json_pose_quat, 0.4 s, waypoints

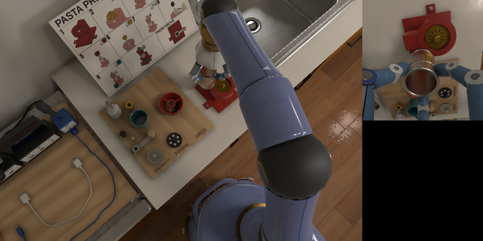R 513 -134 1075, 1 0 -100, -83 56 0, 44, tips 0 -30 146, 23 14 145, -28 17 146. Base. Camera 258 127 1759, 26 -15 -96, -59 -81 -3
{"arm": {"position": [0.513, -0.134, 1.075], "rotation": [0.003, -0.469, 0.883, -0.001], "gripper": 0.044, "thumb": [0.000, -0.030, 0.146], "index": [0.023, 0.014, 0.145], "middle": [-0.028, 0.017, 0.146]}, "base": [0.000, 0.000, 0.000]}

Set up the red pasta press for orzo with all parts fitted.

{"arm": {"position": [0.483, -0.169, 1.070], "rotation": [-0.001, -0.547, 0.837, 0.001], "gripper": 0.029, "thumb": [0.000, 0.000, 0.132], "index": [-0.007, -0.002, 0.127], "middle": [0.006, -0.011, 0.123]}}
